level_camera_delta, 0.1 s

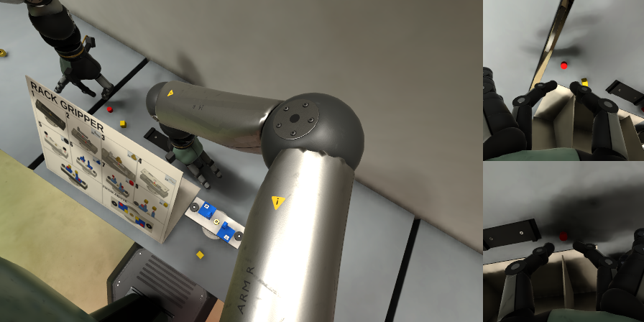R -85 677 258, 0 100 -1, 78 0 -62, 29, tips 0 -24 144, 23 102 129, 0 23 147, -23 98 133. L -367 637 450, -1 100 -7, 99 0 -15, 19, tips 0 19 145, 23 -102 129, 0 -18 146, -23 -102 129. Base. Camera 1582, 11 93 36, 99 -11 0

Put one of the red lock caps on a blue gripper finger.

R500512500t500500500i500500500m500500500r500504496 L500500500500500500501t500500500i500500500m500499500r500500500 B500500500
